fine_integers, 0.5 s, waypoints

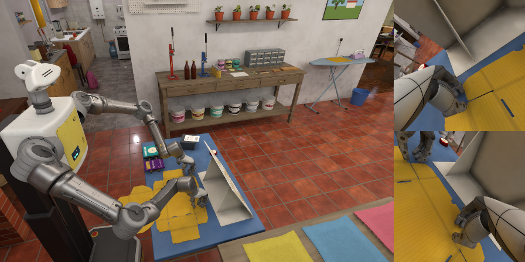R 675 -63 801, -14 -11 -98, 85 50 -17, 19, tips 16 33 134, 24 68 135, 7 68 135, -11 69 131. L 645 202 799, -17 -2 -98, -96 -23 17, 20, tips 16 -33 134, 25 -69 136, 6 -68 135, -11 -69 131. Base. Camera 570 -867 1821, 11 83 -54, 99 -13 0
67460,-6287,80138,-15143,-26661,2491,1927,1562,3262,13401,2428,6781,13499,658,6838,13495,-1116,6920,13134,64466,20150,79939,23639,-18712,-1891,1987,1559,-3260,13431,2485,-6888,13563,634,-6845,13524,-1112,-6920,13133,0,0,0

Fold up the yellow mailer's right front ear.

67417,-6478,79967,-15162,-26636,2583,2003,1575,3248,13405,2507,6849,13558,656,6843,13492,-1118,6914,13136,64492,19436,80537,22995,-17969,1,1968,1531,-3297,13430,2502,-6874,13561,634,-6863,13568,-1114,-6915,13136,-4,15,2
